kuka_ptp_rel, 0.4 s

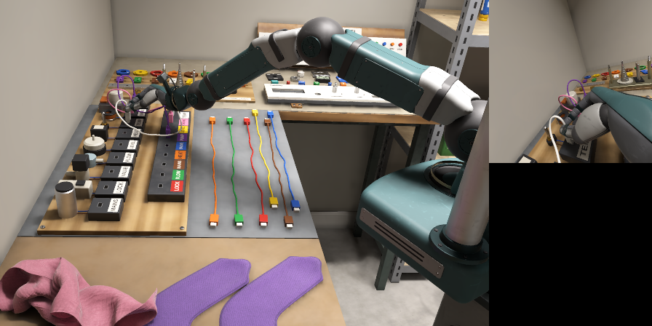R joints -24 67 62 -18 70, 815 383 79, 38 79 -49, 91 -41 4, 0, tips 16 38 124, 17 54 125, 6 43 72. Torso joints 626. Base. Camera -361 788 608, 72 -49 -49, -53 -85 6

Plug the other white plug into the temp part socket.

PTP_REL {A1 0.03, A2 0.37, A3 -0.18, A4 -0.18, A5 -0.01}
SET_thumb({thumb_x -0.7, thumb_y -5.0, thumb_z 2.2})
SET_index({index_x -1.7, index_y 5.0, index_z 2.3})
SET_middle({middle_x 0.0, middle_y 0.1, middle_z -2.8})
